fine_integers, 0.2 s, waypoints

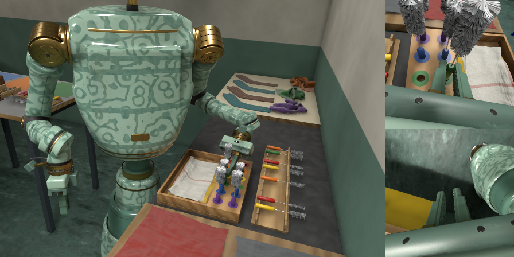R 247 -237 46, 13 -1 -99, -99 9 -13, 15. L 225 281 93, 56 -58 -59, -72 -70 0, 13. Base. Camera 987 -77 646, -86 26 -43, 27 96 5
24684,-23724,4637,-20592,22491,-1542,1490,22505,28080,9343,23246,-9840,11852,1277,0,0,0

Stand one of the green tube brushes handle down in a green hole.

24684,-23726,4624,-20593,22495,-1539,1490,22452,28103,8502,23277,-9832,11831,912,0,-4,-6
